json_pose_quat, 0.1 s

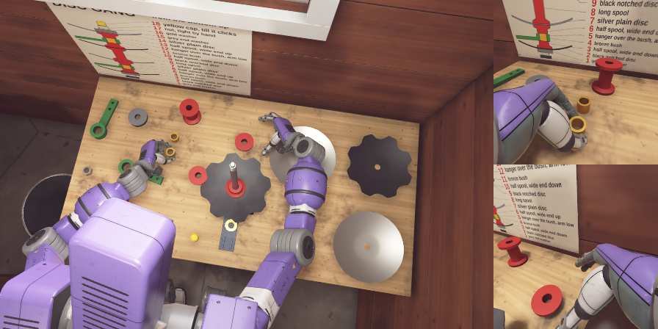R 661 -188 83, -11 56 -82, 98 19 0, 96, tips 15 -12 123, 24 106 124, 7 106 126, -10 40 66. L 569 123 21, 29 -49 -82, -86 -50 0, 16, tips 15 -25 124, 15 -68 125, 6 -43 74, -10 -40 66. Base. Camera 219 -202 1349, 25 4 -97, 17 -99 0
{"right": {"position": [0.661, -0.188, 0.083], "rotation": [0.233, -0.607, -0.736, -0.190], "gripper": 0.096, "thumb": [0.015, -0.012, 0.123], "index": [0.024, 0.106, 0.124], "middle": [0.007, 0.106, 0.126], "ring": [-0.010, 0.040, 0.066]}, "left": {"position": [0.569, 0.123, 0.021], "rotation": [0.147, 0.827, -0.476, 0.259], "gripper": 0.016, "thumb": [0.015, -0.025, 0.124], "index": [0.015, -0.068, 0.125], "middle": [0.006, -0.043, 0.074], "ring": [-0.010, -0.040, 0.066]}, "base": [0.000, 0.000, 0.000]}

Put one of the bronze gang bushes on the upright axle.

{"right": {"thumb": [0.016, -0.012, 0.123], "middle": [0.006, 0.107, 0.125], "ring": [-0.010, 0.040, 0.065]}, "left": {"position": [0.568, 0.124, 0.022], "rotation": [0.147, 0.828, -0.475, 0.259], "gripper": 0.012, "thumb": [0.015, -0.026, 0.124], "index": [0.015, -0.065, 0.126], "ring": [-0.010, -0.041, 0.066]}}
